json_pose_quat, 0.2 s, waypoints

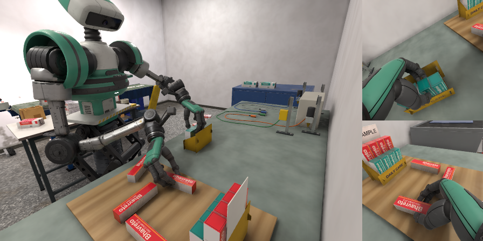R 433 -267 35, 63 -14 -76, -22 -98 0, 24, tips 16 27 124, 23 66 125, 6 66 124, -11 43 56, -22 42 51. L 439 14 78, 4 -21 -98, -93 36 -11, 27, tips 15 -26 124, 24 -68 125, 6 -67 125, -10 -43 56, -22 -41 51. Base. Camera 590 -684 376, -27 90 -33, 96 27 -5
{"right": {"position": [0.433, -0.267, 0.035], "rotation": [0.036, 0.933, -0.103, 0.342], "gripper": 0.024, "thumb": [0.016, 0.027, 0.124], "index": [0.023, 0.066, 0.125], "middle": [0.006, 0.066, 0.124], "ring": [-0.011, 0.043, 0.056], "little": [-0.022, 0.042, 0.051]}, "left": {"position": [0.439, 0.014, 0.078], "rotation": [0.044, 0.559, -0.822, 0.100], "gripper": 0.027, "thumb": [0.015, -0.026, 0.124], "index": [0.024, -0.068, 0.125], "middle": [0.006, -0.067, 0.125], "ring": [-0.010, -0.043, 0.056], "little": [-0.022, -0.041, 0.051]}, "base": [0.000, 0.000, 0.000]}

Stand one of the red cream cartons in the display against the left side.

{"right": {"position": [0.434, -0.266, 0.039], "rotation": [0.036, 0.933, -0.105, 0.342], "gripper": 0.009, "thumb": [0.012, 0.037, 0.121], "index": [0.023, 0.063, 0.124], "middle": [0.007, 0.065, 0.123], "ring": [-0.010, 0.043, 0.056], "little": [-0.022, 0.041, 0.051]}, "left": {"position": [0.440, 0.013, 0.080], "rotation": [0.044, 0.559, -0.822, 0.099], "gripper": 0.031, "thumb": [0.015, -0.024, 0.124], "index": [0.024, -0.071, 0.125], "middle": [0.006, -0.070, 0.125], "ring": [-0.011, -0.042, 0.056], "little": [-0.021, -0.041, 0.051]}}
